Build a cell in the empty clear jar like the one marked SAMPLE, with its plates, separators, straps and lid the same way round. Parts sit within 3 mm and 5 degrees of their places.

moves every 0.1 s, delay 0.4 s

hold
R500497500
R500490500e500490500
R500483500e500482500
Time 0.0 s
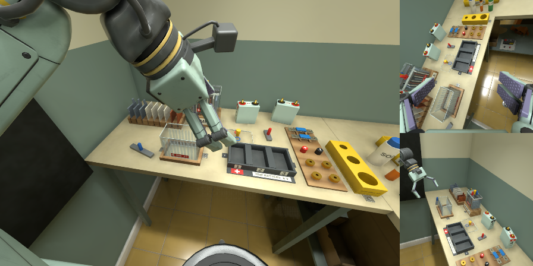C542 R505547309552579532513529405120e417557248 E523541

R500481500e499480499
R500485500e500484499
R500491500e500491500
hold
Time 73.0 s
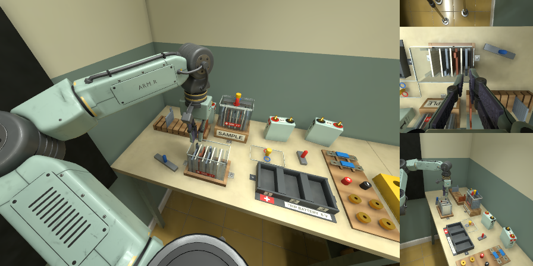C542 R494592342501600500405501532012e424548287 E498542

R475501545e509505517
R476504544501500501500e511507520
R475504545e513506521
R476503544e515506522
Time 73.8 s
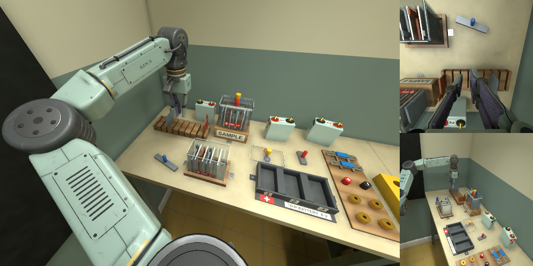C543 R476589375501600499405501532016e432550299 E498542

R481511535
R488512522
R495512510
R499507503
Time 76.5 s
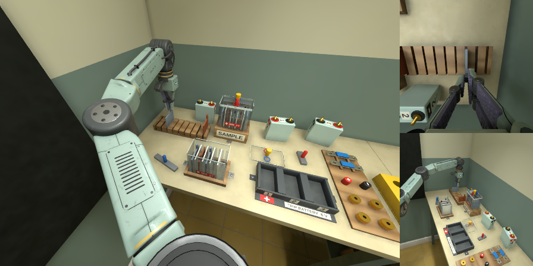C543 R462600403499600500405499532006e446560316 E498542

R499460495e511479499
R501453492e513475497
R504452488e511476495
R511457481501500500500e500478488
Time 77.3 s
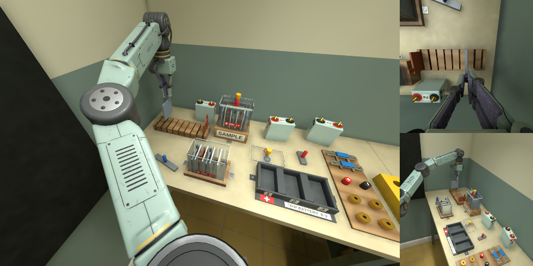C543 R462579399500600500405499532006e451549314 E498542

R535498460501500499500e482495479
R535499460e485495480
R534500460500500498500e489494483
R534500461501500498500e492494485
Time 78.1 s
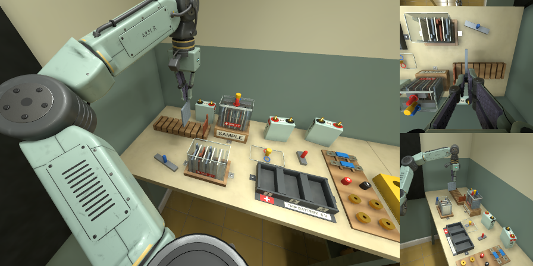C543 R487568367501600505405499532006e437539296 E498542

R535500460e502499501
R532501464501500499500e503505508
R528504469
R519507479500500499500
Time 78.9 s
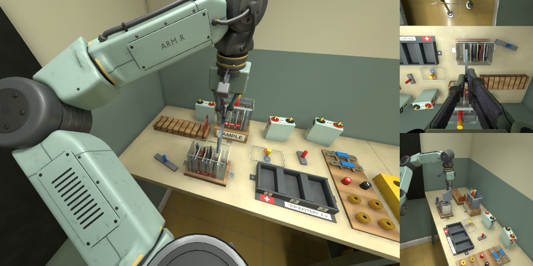C543 R516568334502599510405499532006e436539295 E498542

hold
hold
R500502499500499499500
R500505498
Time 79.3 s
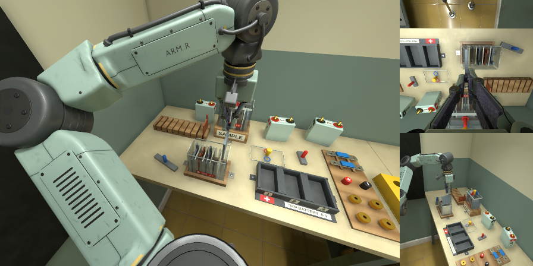C543 R518571331503599510405500532006e436539295 E498542

R500506497
R500506498
R500507500499500501500
R500509502497500501500
R501515504495500501500
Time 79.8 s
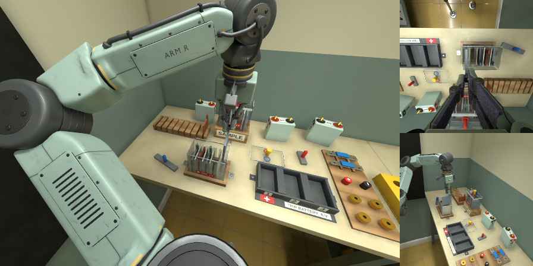C543 R518572331504599510405500531006e435540295 E498542

R502519506493500502500
R502522506494500502500e505505510
R502524504496500502500e502506507
R501525501e498508504
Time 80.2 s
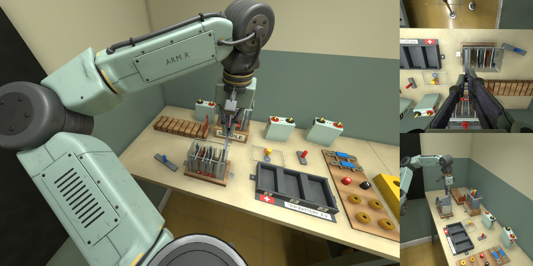C543 R518575331503600509405500531006e435541296 E498542

R500523500e496509502
R500520500e495509502
R500515500e497507502
R500510500e498504501
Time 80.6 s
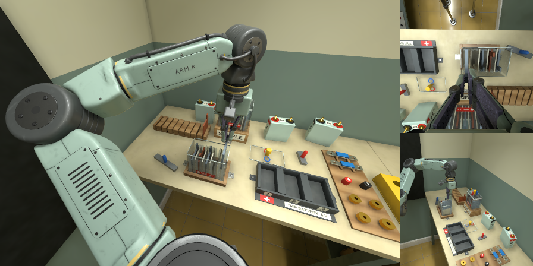C543 R519585333500600500405500531006e437544301 E498542

R500506500e499502500
hold
hold
hold
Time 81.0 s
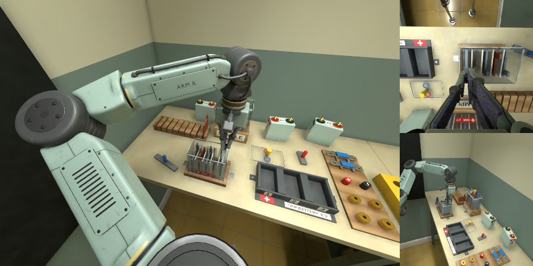C543 R519594333500600500405500531006e436548302 E498542

R500500500500500500510
R500500500500500500506
hold
hold
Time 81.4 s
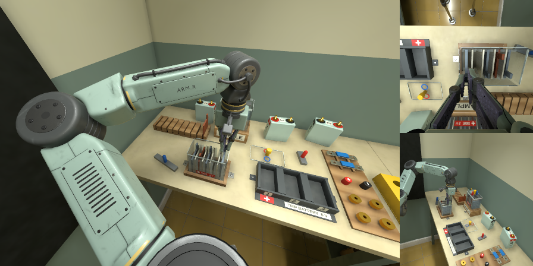C543 R519596333500600500405500531006e435548302 E498542

hold
hold
hold
hold
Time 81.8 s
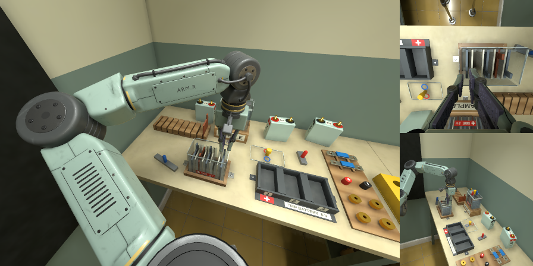C543 R519596333500600500405500531012e435548302 E498542

hold
R500494500
R500488501
R498484506
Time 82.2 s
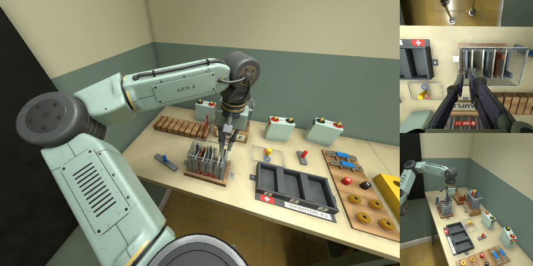C543 R519596333500600500405500531012e435548302 E498542

R496484514500500500504
R493488527
R490493538e507501508
R488499545e508503510
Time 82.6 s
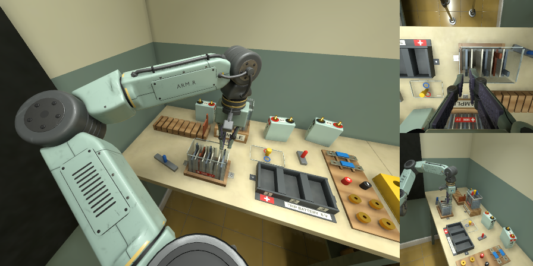C542 R519592334500600500405500531012e436548302 E498542

R487502547e509506512
R487503548e511507514
R487504547e512506514
R487504547e514506515
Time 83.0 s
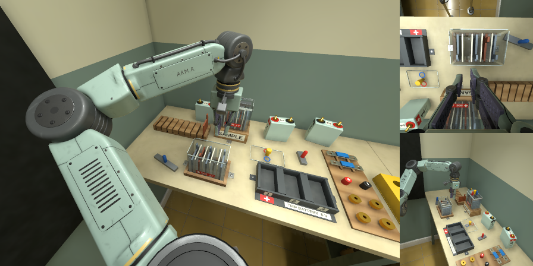C543 R516588347500600500405500531016e438547304 E498542

R487505546e516506515
R489509541
R491512535
R495513522
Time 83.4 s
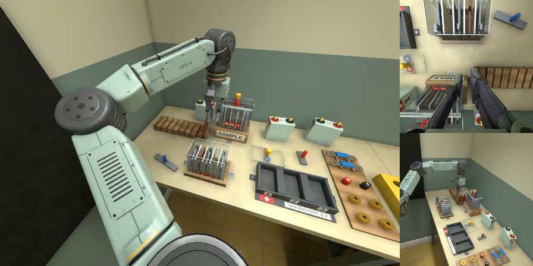C542 R510589368500600499405500531016e443550310 E498542

R498512509
R499507502
hold
hold
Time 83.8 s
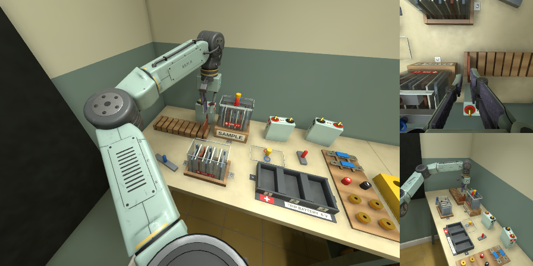C543 R506593384500600499405500531016e450554316 E498542

hold
R501500500500501500500
hold
R500500500
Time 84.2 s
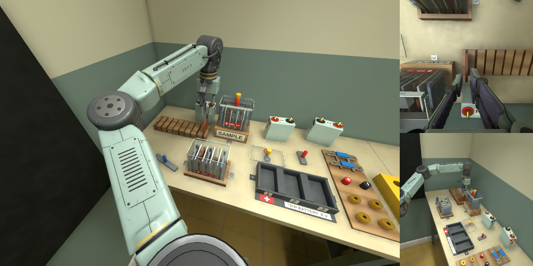C542 R505596386500600500405500531016e450556317 E498542

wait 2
R500505501
R500510501
R500512500
R500510500e497503499
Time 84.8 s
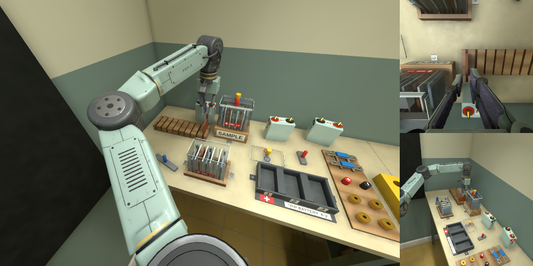C542 R505596386500600500405500532016e450556317 E498542

R500506500e499499499
hold
hold
R500500500500500500484
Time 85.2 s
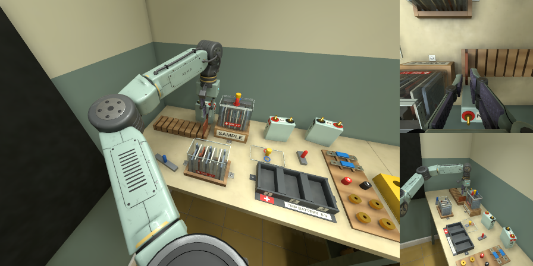C543 R505600386500600500405500532016e449558318 E498542

hold
hold
hold
hold
hold
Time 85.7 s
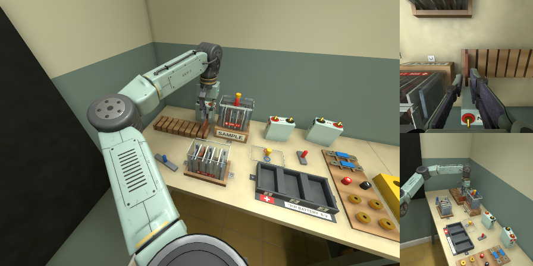C542 R505601386500600500405500532016e449557317 E498542

hold
hold
R500493500
R500485500
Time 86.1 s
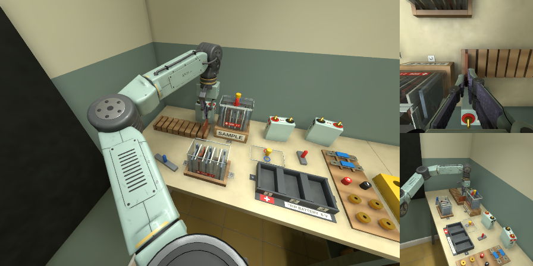C543 R505601386500600500405500532006e449557317 E498542

R501472500
R501461499
R500451498500502500500e513476497
R500451496500506500500e514475496
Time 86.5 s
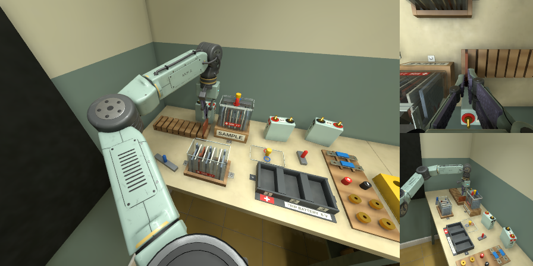C543 R505600386500600500405500532005e449557317 E498542

R501455490500514500500e510480495
R501467484500523501500e503488495
R501479478499532501500e495494494
R502491473498539501500e489500494
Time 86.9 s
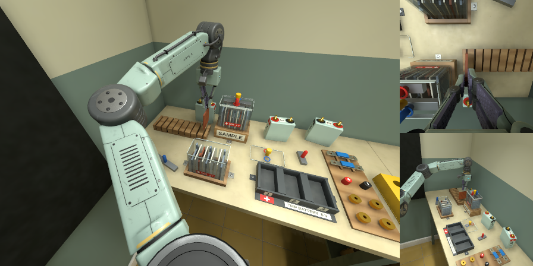C543 R505584385500600500406500533005e453550317 E498542

R502498472499542501500e486505494
R502500471499544502500e485507494
R502500471499544502500e486504493
R502499471499544502500e487501491
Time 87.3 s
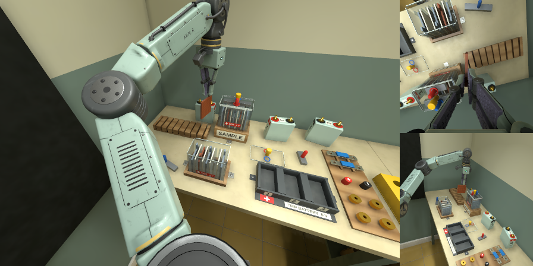C543 R506569379499600500422499563005e455544314 E498542

R501500471499543502500e487502491
R502500471499543501500e487502491
R502500471499544501500e487502491
R502499471500543502500e489503492
